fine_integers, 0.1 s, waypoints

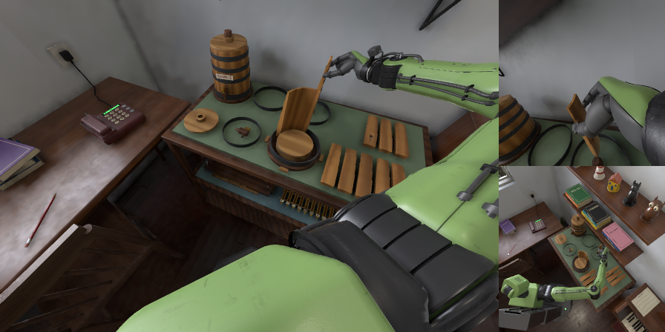R 579 -554 985, 65 48 -58, 67 -72 16, 20, tips 15 23 124, 15 71 125, 6 45 63, -10 43 56. Base. Camera 114 -29 1325, 50 -22 -84, -41 -91 0
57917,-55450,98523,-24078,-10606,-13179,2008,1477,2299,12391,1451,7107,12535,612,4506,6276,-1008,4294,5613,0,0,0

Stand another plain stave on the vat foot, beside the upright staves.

55430,-53053,98731,-21962,-13509,-11297,573,1569,3999,11991,1781,5397,12130,612,4410,6352,-1006,4297,5606,2,0,2
